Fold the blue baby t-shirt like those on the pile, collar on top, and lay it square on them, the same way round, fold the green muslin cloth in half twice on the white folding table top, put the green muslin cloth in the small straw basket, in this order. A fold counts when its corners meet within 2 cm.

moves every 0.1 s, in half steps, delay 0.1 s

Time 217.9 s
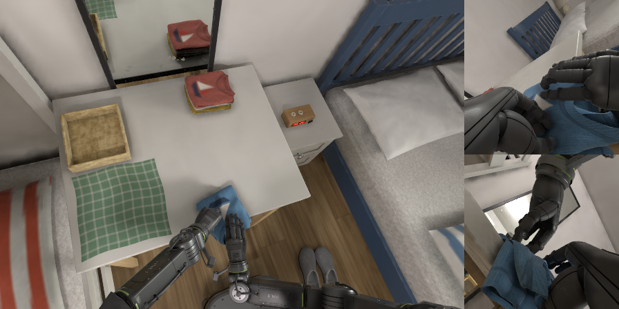C565 R532738290497537593480409535081t513489603i517587605m503589605r489590602l476588586e609716233 L517733292511598517445520419011t513472605i520449606m505449605r492466555l482467550e461653218

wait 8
R500500502t500510501i500496500m500494500r500495500l500497502
R498500502500498500500i500496500
R497498505i500497500m500494501r500495500l500497502
R497498503t500506500i500501499m500494500r500495500l500496502
R498496502t500506500m500494500r500495500
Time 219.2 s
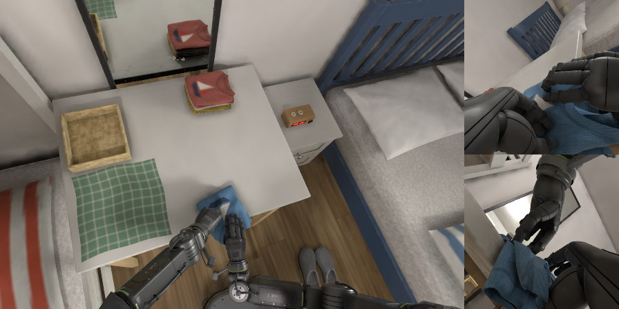C565 R531738291496537593479409535070t513499604i517580607m503583605r489584602l476585588e609716233 L517733292511598517445520419011t513472605i520449606m505449605r492466555l482467550e461653218

R500494500t500507500r500495500l500497502
R500492500t500507500i501508498m500495500r500495500
R500490498t500507500m500495500r500495500l500497501
R502488498t500506500m500495500r500495500l500495502
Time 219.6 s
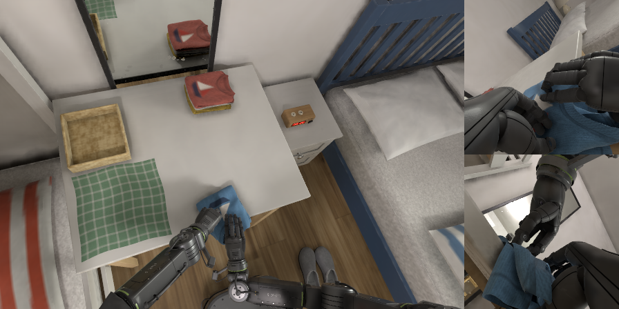C565 R531737291496537593479409535060t513507604i518583606m503577605r489578602l477580590e609716234 L517733292511598517445520419011t513472604i520449606m505449605r492466555l482467550e461653218

R502486498t500505500m500495500r500495500l500494502e504500507
R502486498t500504500m500495500r500495500l500495501
R502484498t500503500m500495500r500495500l500496500
R503486497t500503500m500495500r500495500l500499499
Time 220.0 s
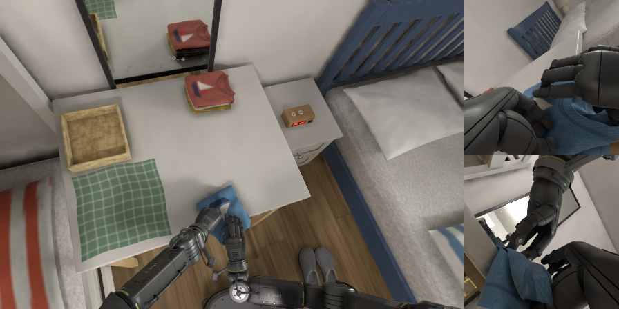C565 R530735291496537593479409535054t513513604i518587605m503570605r489572602l477571593e609716234 L517733292511598517445520419011t513472604i520449606m505449605r492466555l482467550e461653218

R503488495t500503500m500495500r500495500l499501499
R503490495m500495500r500495500l499502498
R503490495t500503500m500495500r500495500
R503490495m500495500r500495500
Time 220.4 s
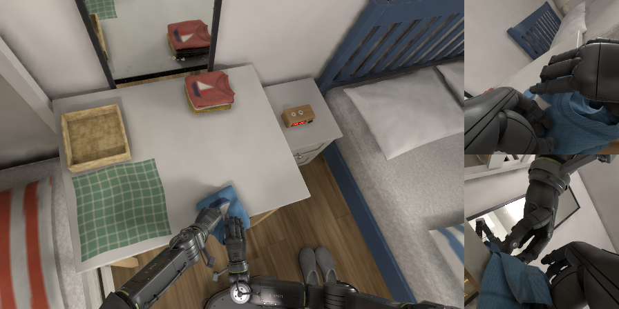C565 R531733290496537593479409535048t513515604i518587605m503564605r489566602l477569593e610716234 L517733292511598517445520419011t513472604i520449606m505449605r492466555l482467550e461653218

R503490495t500503500m500495500r500495500l500498499 Lt499505501
R503492497m500495500r500495500l500495500
R502492498t500503500m500495500r500495500l500494500
R502492498m500495500r500495500l500494500
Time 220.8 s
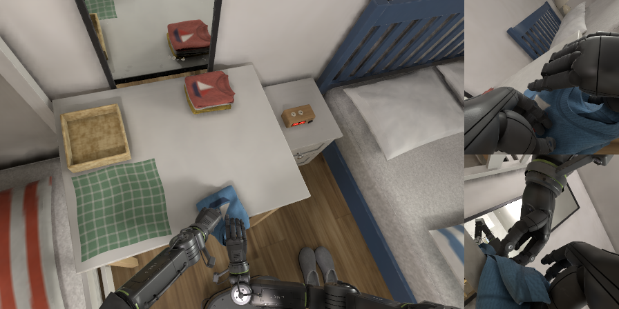C565 R531732289496537593479409535042t513518604i518587605m504558605r489560602l477566592e611717234 L517733292511598517445520419011t513472605i520449606m505449605r492466555l482467550e461653218

R502492500t500503500m500495500r500495500l500494500
Rt500503500m500495500r500495500l500494500
Rm500495500r500495500l500495500
R502500502t500503500m500495500r500495500l500495500
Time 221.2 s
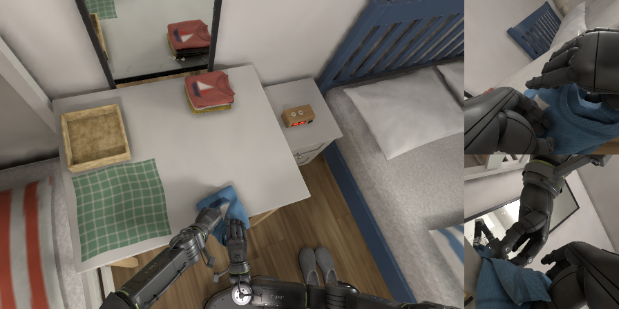C565 R531731289496537593479409535037t513521604i518587605m504552605r489554602l477559592e611717234 L517733292511598517445520419011t513472605i520449606m505449605r492466555l482467550e461653218

R500502502t500504500m500495500r500495500l500495500
R501504504m500495500r500495500l500495500 Lt499505500
R499504504t499504500m500495500r500494500l500495500
R501506504t499504500m500495500r500494500l500495500
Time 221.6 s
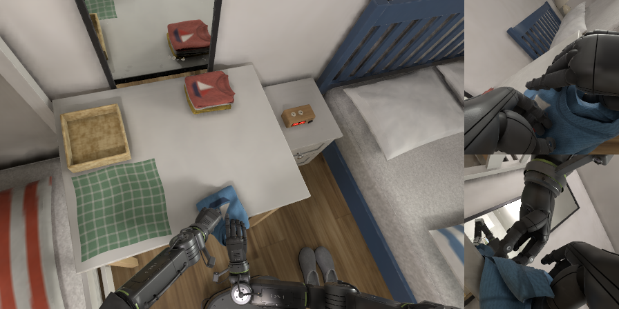C565 R531731290496537593479409535031t513524605i518587605m504547605r489548602l476553592e611717234 L517733292511598517445520419011t513472604i520449606m505449605r492466555l482467550e461653218

R500506502t500504500m500494500r500494500l500495500
R502506502t500505500m500494500r500494500l501495500
R502506500t500506500m500493499l501495500 Lt500499500i500504499m500503499
Rt500507499l500495500 Lt501491498i499508498m500506498r500500498l500500498
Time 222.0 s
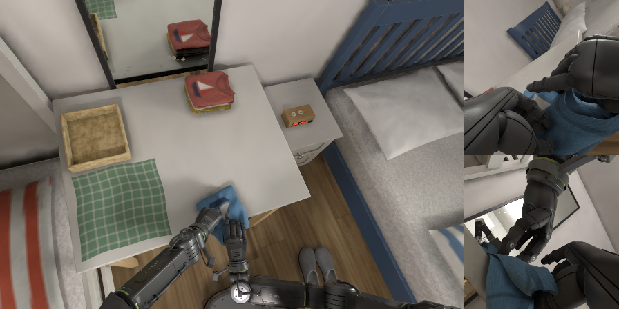C565 R531732290496536593479409535027t513526605i518587605m503543607r489540603l477547592e610716234 L517733292511598517445520419011t513473604i520449606m505449605r492466555l482467550e461653218

Rt500508499m500495498r500498499l500495500 Lt502484495i498510496m499509496
Rt501512496i499495501m501494496r500517500l499509501 Lr500500498l501500498
Rt501520492i499490502m501491495r500518500l500515500 Lt501495498i500503499m500503499r500500498l501499498
Rt502526488i499487502m502489494 Lt500502501i500500501m500499501r500500498
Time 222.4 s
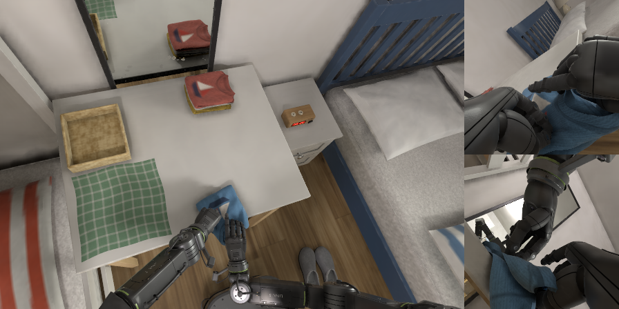C565 R531733290496537593479409535023t513528605i518584606m503543607r489546603l476547592e610716234 L517733292511598517445520419000t513462601i519456603m504457602r492466553l482467548e461654218

Rt502524490l501507499 Lt500504502m501498502r500500498l500500498
Rt500518492i500495501 Lt500504502r500500498l500500498
Ri500498501 Lt500504502
Rt498510495r500499500 Lt500504502i501500501r500499499
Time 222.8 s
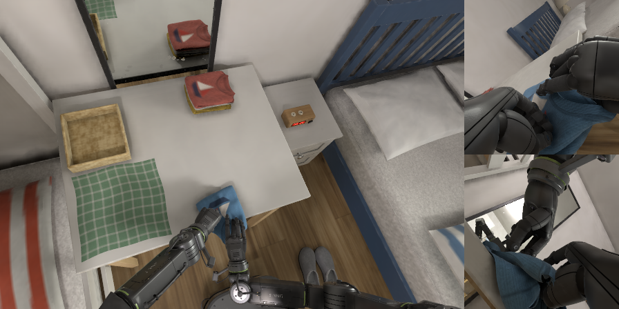C565 R531733290496537593479409535003t517542600i517574607m501543607r489557603l477558592e610716234 L517733292511598517445520419000t513464602i519455605m505455604r492466551l482466546e461654218

Lr500499501l500500501
Ri500499500 Lt500504501i501500500r500500502l500500502
Li500501500m500500501
Lr500500502l500501502
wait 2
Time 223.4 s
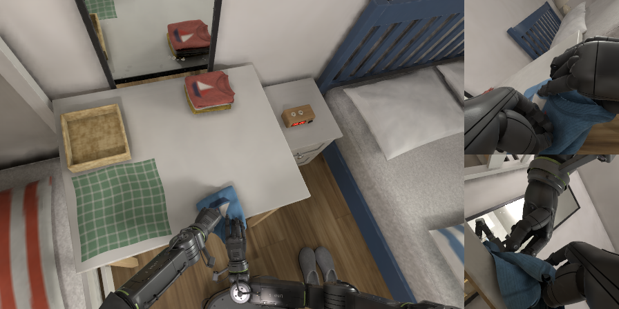C565 R531733290496537593479409535001t518544600i517572608m501542607r489556603l477558592e610716234 L517733292512598517445520419000t513466603i520456605m505455605r492466552l482467547e461654218

Lr500500501l500500501
hold
hold
hold
hold
Lr500500501
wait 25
Le499510494
Le497520486
Le497534478
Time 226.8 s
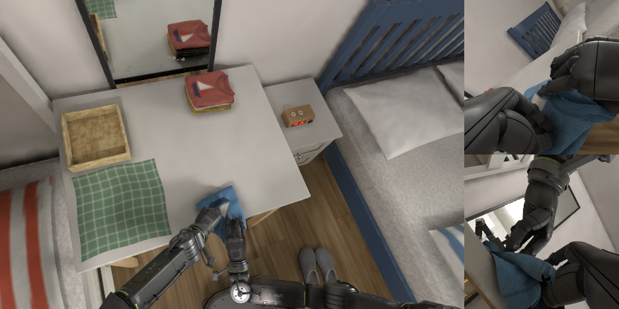C565 R531733290496537593479409535001t518544600i517572608m501542607r489556603l477558592e610716234 L517733292511598517445521419000t513466603i520456605m505455605r492466554l482467549e461654217

Lt500503501e498542474
Le499550469
Le502560465
Li500499500e506566462
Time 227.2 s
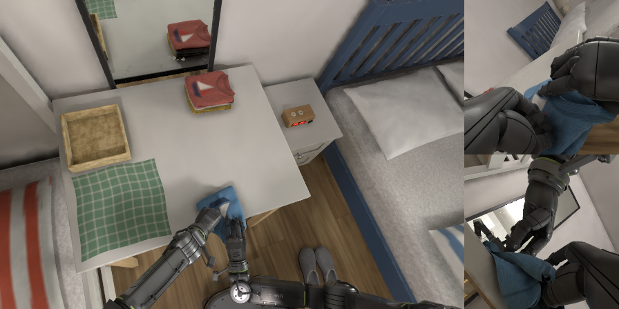C565 R531733290496537593479409535001t518544600i517572608m501542607r489556603l477558592e610716234 L517733292511598517445520419000t513467603i520456605m505455605r492466554l482467549e460660213

Le510568461
Le514570462
Le520572463
Lm500499500e525572464
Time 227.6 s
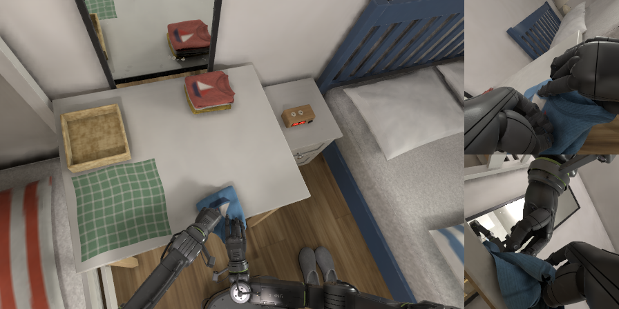C565 R531733290496537593479409535001t518544600i517572608m501542607r489556603l477558592e610716234 L517733292511598517445520419000t513467603i519456605m505455605r492466554l482467549e461671207

Lt500505501i501497500m500497500l501500501e524560470
Lt500509502i501491501m500491501
Lt499512501i500487500m500487500r500501501
Lt499512501i500487500m500489500l500500501
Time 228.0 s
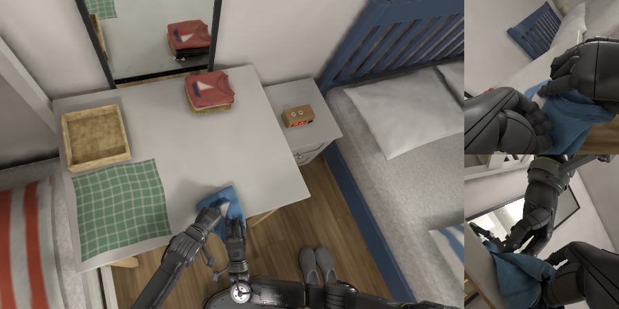C565 R531733290496537593479409535000t518544600i517572608m501542607r489556603l477558592e610716234 L517733292512598517445520419005t513469603i520452605m505450605r492466555l482467549e465680202

Lt499513501i500488500m500493500
Lt500512501i500491500
Lt500511501i500494500
Lt500509501
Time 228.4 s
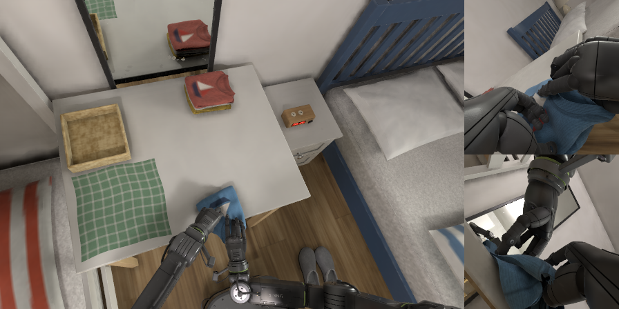C565 R531733290496537593479409535000t518544600i517572608m501541607r489556603l477558592e610716234 L517733292511598517445520419027t512479604i520439605m505441605r492467556l482467550e465681202

Lt500503500i500496500
Rt497507496 L504498499t501488499i500503500m500504499r500500499l500500499
L504496499t502478495i499508499m500508497r500500497l500500498
Lt502474493i499512498m499510496
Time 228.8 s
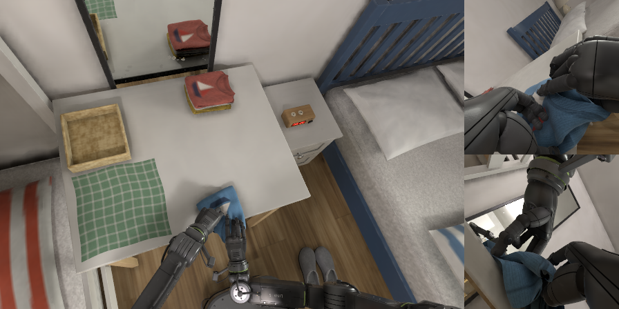C565 R531733290496537593479409535000t518545599i517572608m501541607r489556603l477558592e610716234 L517733292511598517445520419027t513480604i520438605m505443605r492467555l482467550e465681202

L502492498t501483495m499508498l501500498
L500486498t500496499i500504500m500503500r500500498l501500498
L498476498t500503502i500500501m500501501r500500498
L498466498t499505502r500500498l500500498
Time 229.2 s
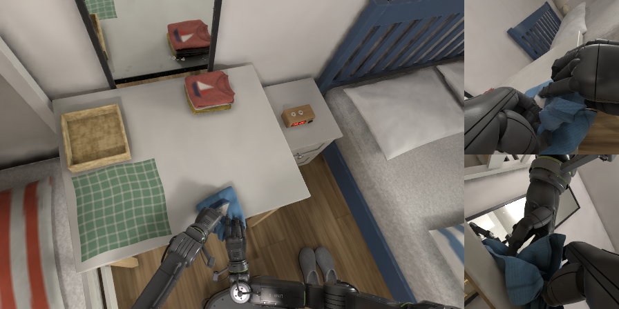C565 R531733290496537593479409535000t519545599i517572608m501541607r489556603l477558592e610716234 L517732292511598517445520419004t514464600i519446604m505449603r492467552l483467548e465681202

R502492500e500498510 L491458498i501500500m500501501r500500498l500500498
R500486502498500500500e503498514 L485450499t499504502m500500501r500499498
R499478504496502499500e504498516 L476450501t500503502i501499501r499499499l500499499
R497472507493502497500e505500515 L471450507t500503501r499499501l500499501
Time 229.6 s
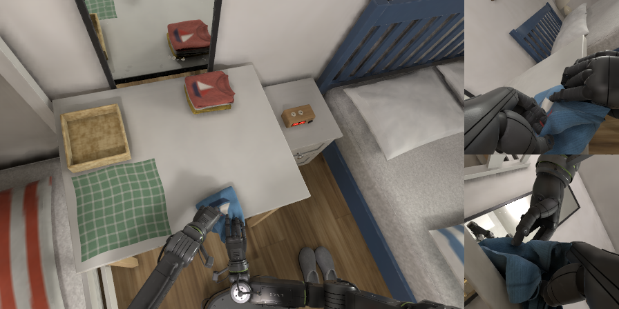C565 R531732290496537593479409536000t519546599i517572608m502540606r489556603l477558592e611716235 L515725292511598517445520419010t513469603i520446604m505449605r492466550l482467545e463678201

R498466509491500496500e506498517 L467454509t500509501i500497501m500494501r500500504l500501503
R496464511490500494500e506498517 L466452512t500510501i500497500m500493501l500501503
R496464511488500494500e503496514 L466452512i500497500
R494464512488500494500 L466452514498500502500r500500502l500500501
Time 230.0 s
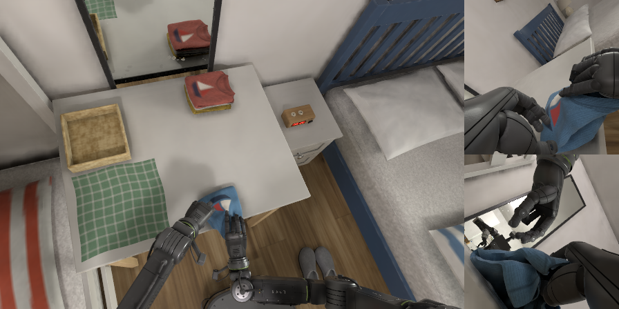C565 R530727292498542591477412540000t519547599i517573608m502539606r489556603l477558592e612716238 L509717293511598517445520419023t513478605i520443605m505443605r492466553l482467548e461673200

R493462514486500493500 L467454516497500503500l500500501
R493462514486500493500e495496513 L467454518495500503500r500500502l500500502
R495464513486500493500e494496518 L471458519493500504500
R497466513488500492500 L475464518
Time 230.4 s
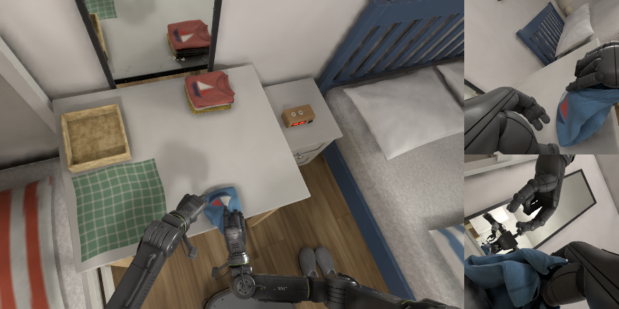C565 R528721294500549587473416547000t519547599i517573608m502539606r489556603l477558592e611716239 L503710296510598515445518418026t513480605i520441605m505442606r492466555l482467549e459669202

R496474511490500494500 L481472515495500505500
R498478509493500495500m502493496e493494516 L486478511
R499486504495500497500e495494515 L493486506
L498492502
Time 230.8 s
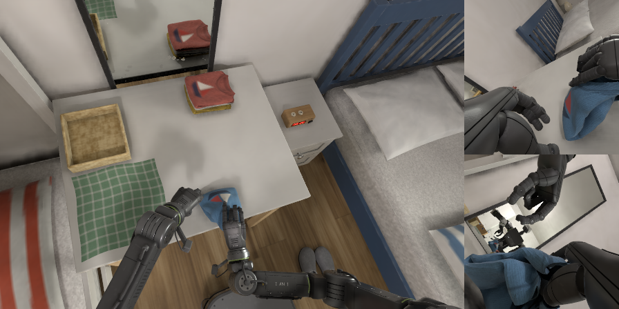C565 R527717296502554584470420552000t519547598i517573608m502539606r489556603l477558592e610715242 L499705299508599512445515418026t513481605i520441605m505442606r492466555l482467550e459667204

hold
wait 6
Lt501499500i500498500m500499500
Lt519490499i501487501m501491502r500501503
Lt538474490i502461494m500472503r499497522l500500509
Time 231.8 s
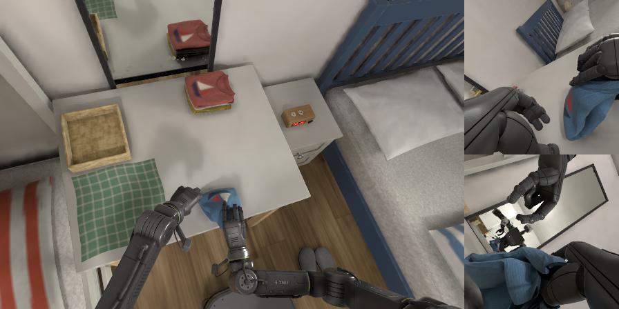C565 R527716297502555584470421553000t519547598i517573608m502539606r489556603l477558592e610714243 L499705299508599512445514418026t513481605i520441605m505442606r492466555l482467550e459667205

Lt542458476i502452485m499446492r496467544l496488530
Lt524449464i501455477m498446483r493423531l486454535
Lt498454465i500475483r493416504l484433514
Lt489471477r497441482l487442493
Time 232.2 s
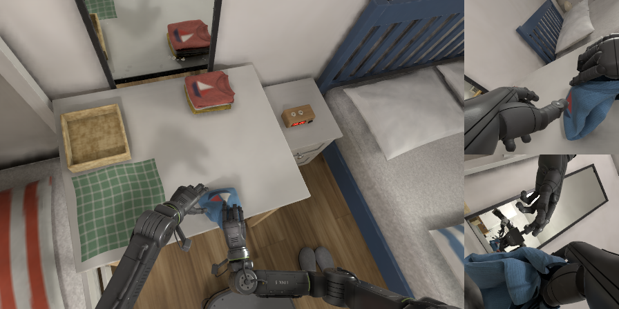C565 R527716297502555584470421553000t519547598i517573608m502539606r489556603l477558592e610714243 L499705299508599512445514418037t559442585i522393594m504392602r488437600l479456580e459667205

Lt493488489i500495494m500490491r500478484l494470484
Lt496496497r501494494l500491492
Lt497498499l501497496
L502502500t496498501
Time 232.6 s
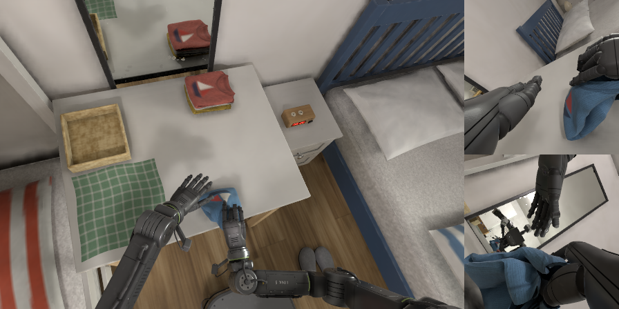C565 R527716297502555584470421553000t519547598i517573608m502539606r489556603l477558592e610714243 L499705299508599512445514418025t550414562i522381582m504373587r485379583l465399573e459667205

R503502497 L498508498502502500500t498499500
R505504495502500502500 L491516496505506497500t499500501
R506508490505500503500e504504489 L487526495509510494500
R508512488507500505500e506506480 L485538495510516491500l500500501
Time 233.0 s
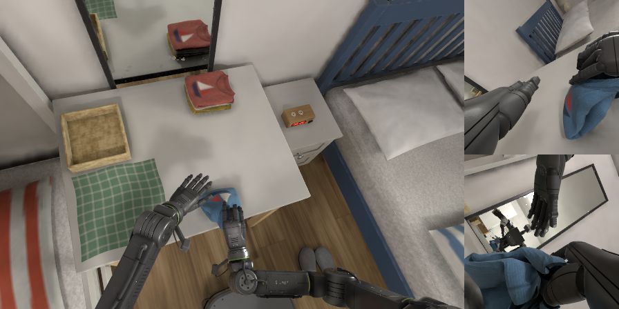C565 R528717296502555584470421553000t519547598i517573608m502539606r489556603l477558592e610715243 L498706299509599513444515419024t547413562i522380581m504371586r485378582l467397571e459667204

R509518484508500506500e507508476 L485548495514520489500
R511522483510500506500e507506476 L487556499515524486500
R510524481512500508500e507506476 L492556502515526486500
R512524481514500507500e506506480 L502552508513526487500
